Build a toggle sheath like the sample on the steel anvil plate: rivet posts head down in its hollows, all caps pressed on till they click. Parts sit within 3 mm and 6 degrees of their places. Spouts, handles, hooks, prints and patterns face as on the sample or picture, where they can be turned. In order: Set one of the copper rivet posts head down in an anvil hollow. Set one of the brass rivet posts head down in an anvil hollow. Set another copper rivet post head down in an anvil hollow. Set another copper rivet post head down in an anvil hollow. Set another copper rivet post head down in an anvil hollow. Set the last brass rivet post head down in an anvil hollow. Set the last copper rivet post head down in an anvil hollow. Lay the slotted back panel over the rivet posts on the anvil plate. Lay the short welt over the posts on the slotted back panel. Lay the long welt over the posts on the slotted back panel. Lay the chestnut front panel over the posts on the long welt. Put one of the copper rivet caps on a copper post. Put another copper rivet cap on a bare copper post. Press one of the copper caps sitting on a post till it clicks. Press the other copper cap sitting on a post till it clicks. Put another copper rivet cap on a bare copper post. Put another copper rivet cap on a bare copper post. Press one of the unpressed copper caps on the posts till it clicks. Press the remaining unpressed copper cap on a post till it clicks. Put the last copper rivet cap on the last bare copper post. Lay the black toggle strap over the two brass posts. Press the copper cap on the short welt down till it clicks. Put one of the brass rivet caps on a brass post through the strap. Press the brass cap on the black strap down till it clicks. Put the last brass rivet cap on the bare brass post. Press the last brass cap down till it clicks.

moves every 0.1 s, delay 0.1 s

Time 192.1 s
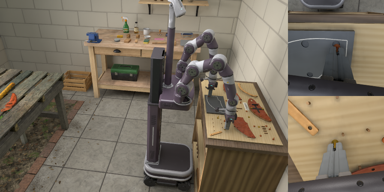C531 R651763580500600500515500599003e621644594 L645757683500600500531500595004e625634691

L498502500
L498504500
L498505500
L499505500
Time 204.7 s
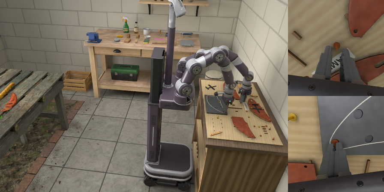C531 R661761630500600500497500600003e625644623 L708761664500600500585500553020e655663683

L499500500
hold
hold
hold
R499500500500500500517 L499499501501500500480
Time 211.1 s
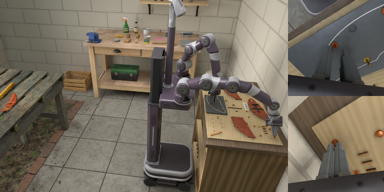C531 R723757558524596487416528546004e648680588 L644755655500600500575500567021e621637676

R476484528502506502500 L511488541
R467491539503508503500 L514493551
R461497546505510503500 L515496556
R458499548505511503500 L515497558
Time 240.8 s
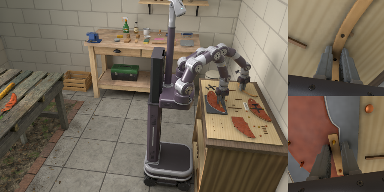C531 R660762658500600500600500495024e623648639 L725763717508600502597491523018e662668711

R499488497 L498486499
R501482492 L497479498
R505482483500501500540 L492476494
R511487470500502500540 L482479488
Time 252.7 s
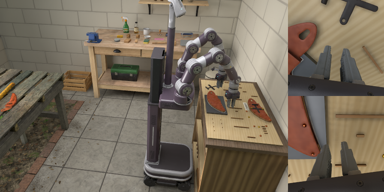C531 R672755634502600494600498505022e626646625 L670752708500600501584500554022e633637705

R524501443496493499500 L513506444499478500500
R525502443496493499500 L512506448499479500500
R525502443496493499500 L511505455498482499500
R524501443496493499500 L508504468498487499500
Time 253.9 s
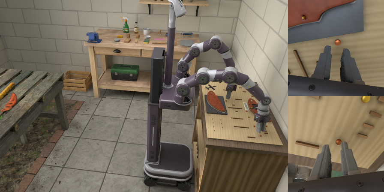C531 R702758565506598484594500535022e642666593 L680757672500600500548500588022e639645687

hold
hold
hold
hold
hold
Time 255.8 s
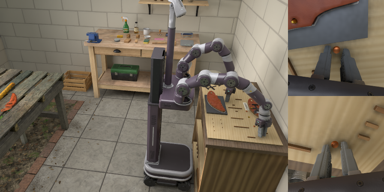C531 R705765562507598483593500537022e645672592 L680764673500600500547500588022e643649686

R499500500
L499500501
hold
hold
R499499501500500500478 L499499500500500500478
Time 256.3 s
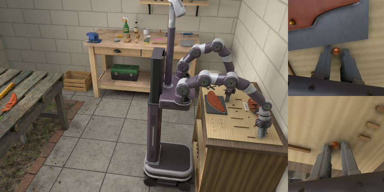C531 R705766562507598483593500537022e645673591 L680765673500600500547500588022e644650686

hold
hold
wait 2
L499496501
L499491501
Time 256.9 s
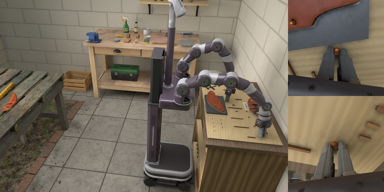C531 R705766562507598483593500537013e645673591 L680765673500600500547500588013e644650686

L499484501
L498479501
L493477502
L485478504
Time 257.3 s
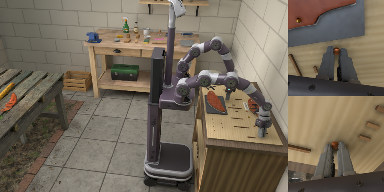C531 R705766562507598483593500537013e645673591 L680759673500600500547500588013e641646687

L473484508
L461491511
L453496514
L449499515
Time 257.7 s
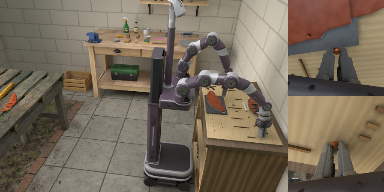C531 R705766562507598483593500537013e645673591 L669753676501600500547499588013e631638690

L451500514
L457501513
L469501510
L481500506
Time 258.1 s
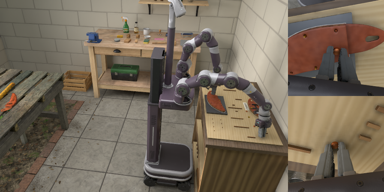C531 R705766562507598483593500537013e645673591 L649752681501600500547499588013e621633693

L490500502
L496500501
hold
hold
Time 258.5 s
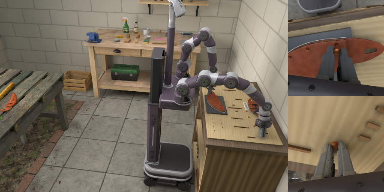C531 R705766562507598483593500537013e645673591 L644753682500600500547500588013e619632694

L499502500
L499505500
L499508501
L498511501
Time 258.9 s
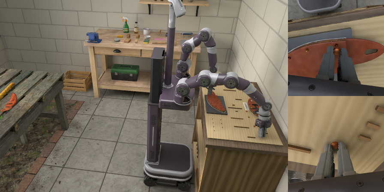C531 R705766562507598483593500537013e645673591 L644754682500600500547500588013e619632693

L498510501
L499508501
L499505501
hold
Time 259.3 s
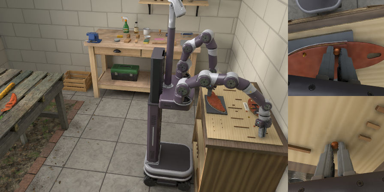C531 R705766562507598483593500537013e645673591 L644758682500600500547500588013e623635692

L499501501
hold
hold
L499501501500500500510
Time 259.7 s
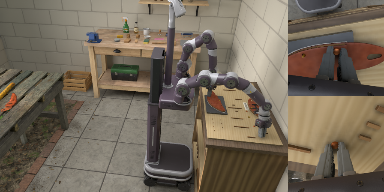C531 R705766562507598483593500537013e645673591 L644759682500600500547500588013e623635692

L499501501500500500507
hold
hold
L499498500
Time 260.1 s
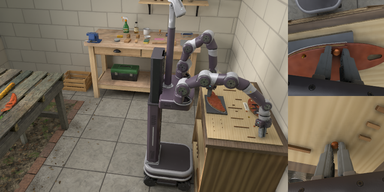C531 R705766562507598483593500537013e645673591 L644759683500600500547500588020e624636691

L499497500
L498495501
L497494502
L496494502
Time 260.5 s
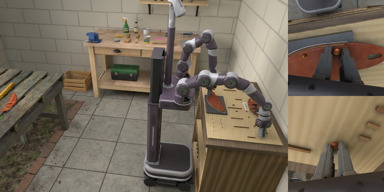C531 R705766562507598483593500537013e645673591 L644758683500600500547500588020e623635692

L496495502
hold
hold
L499499501500500500480
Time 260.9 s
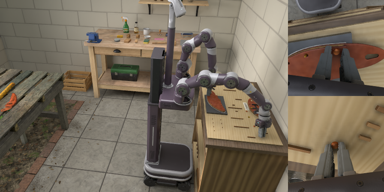C531 R705766562507598483593500537013e645673591 L642756683500600500547500588020e621633693

hold
hold
hold
L499500500
L499501500
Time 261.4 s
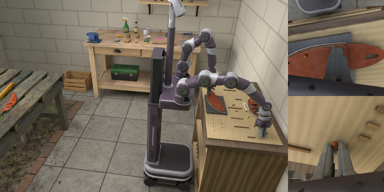C531 R705766562507598483593500537013e645673591 L642756683500600500547500588000e621633693

L499502501
L499505501
L499507500
L499508500
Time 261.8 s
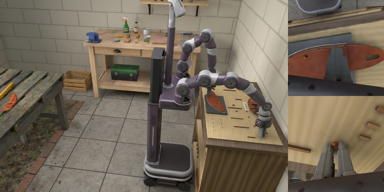C531 R705766562507598483593500537013e645673591 L642757683500600500547500588000e622634692

L499511501
L499512501
L499513501
hold
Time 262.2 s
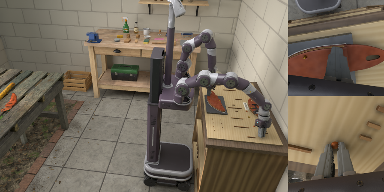C531 R705766562507598483593500537013e645673591 L642758683501600500547499588000e622634692

hold
R501496501 L499511501
R500491501 L499507501
R500482501 L500500502
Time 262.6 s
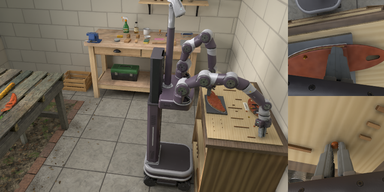C531 R705765562507598483593500537013e645673591 L642758683500600501547499588000e622635692

R499476502 L501492504
R494474508 L506485512
R487477517500499500500 L511482522499500500520
R479484529500498500500 L519486536
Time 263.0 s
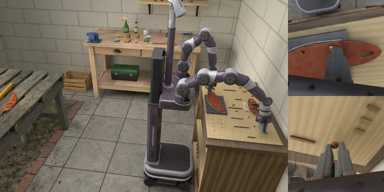C531 R705757563507598483593500537013e643667593 L644754685500600500547500588000e620633695

R474491539500497501500 L526491546
R469497545500497501500 L528494549
R467500549501497501500 L526496546
R466500550501496501500 L519497534502500499500
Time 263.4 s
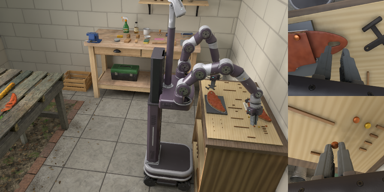C531 R693753580508598482591500541013e635654601 L655750705499600498547502588020e622631705

R465500549501496501500 L511498521
R465500549501496500500 L504498510
R465501550501496500500 L501499504
R465501550501496501500
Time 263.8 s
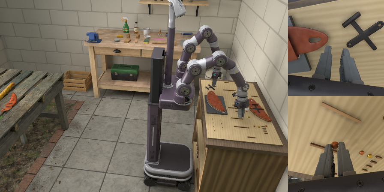C531 R678753601510598483589499546013e626646612 L659749713500600500547500588020e624632710

R466501549501496501500
R469500545501497501500
R472500540501497501500
R479501529
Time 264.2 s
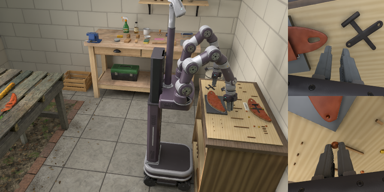C531 R665753621510598483586500550013e618641622 L659749713500600500547500588020e624632710

R486501518
R494500508
hold
R499500500
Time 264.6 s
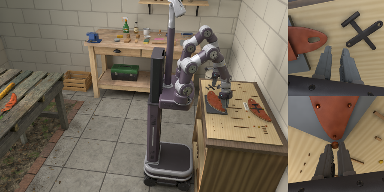C531 R660753628510598484586500551013e615640626 L659749713500600500547500588020e624632710

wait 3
L499499499
R499499499
L499499499
hold
hold
R499502500
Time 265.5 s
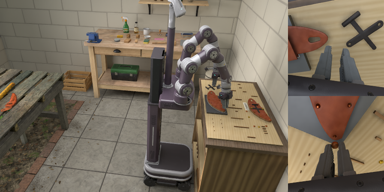C531 R660753627510598484586500551013e615640626 L660749712500600500547500588020e624632710

R499506500
R499510500
R498512500
R498510500500499499500
